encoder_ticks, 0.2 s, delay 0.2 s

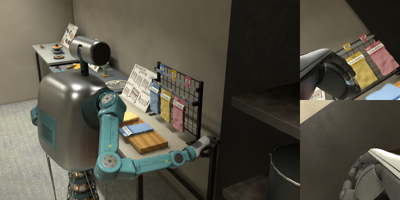R joints -49 40 50 116 23 7 38, 378 -565 263, 81 -14 -57, 56 -10 82, 6, tips 18 32 107, 18 62 108, 6 43 74. L joints -22 31 0 118 -32 16 68, 420 219 146, 69 -48 -54, -55 13 -82, 21, tips 15 -29 124, 21 -64 125, 4 -65 125. Torso joints 294. Base. Camera -649 -1354 1005, 59 71 -37, 77 -64 0
1490,2501,2616,3372,2304,2126,2477,6,18,32,107,18,62,108,6,43,74,1799,2397,2045,3393,1687,2229,2819,21,15,-29,124,21,-64,125,4,-65,125,294,0,0,2048

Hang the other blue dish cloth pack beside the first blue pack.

1492,2501,2615,3372,2304,2124,2477,6,18,31,107,18,61,107,6,43,74,1753,2209,2096,3212,1694,2523,2636,21,15,-29,124,21,-64,125,4,-65,125,294,0,0,2048
